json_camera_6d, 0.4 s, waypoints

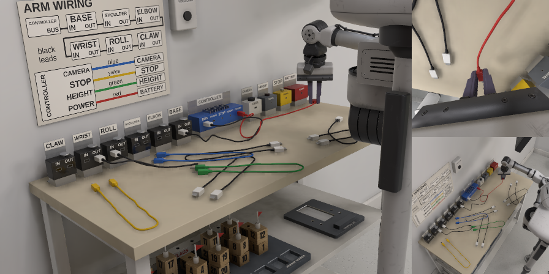R 356 -123 1591, 9 89 44, -98 -1 21, 13. Base. Camera 460, -6 -95 -31
{"arm": {"position": [0.356, -0.123, 1.591], "rotation": [-0.195, 0.451, -0.871, -0.977, -0.011, 0.213], "gripper": 0.013}, "base": [0.000, 0.000, 0.000]}

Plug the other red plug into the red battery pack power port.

{"arm": {"position": [0.372, -0.154, 1.643], "rotation": [0.157, 0.431, -0.889, -0.987, 0.099, -0.126], "gripper": 0.000}, "base": [0.000, 0.000, 0.000]}
